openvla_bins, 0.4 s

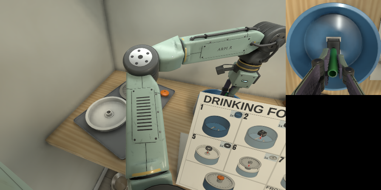R 348 16 508, -1 74 67, -32 64 -70, 14. Base. Camera 468, 0 -75 -67

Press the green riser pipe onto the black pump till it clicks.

128 133 133 128 128 128 1 128 128 128
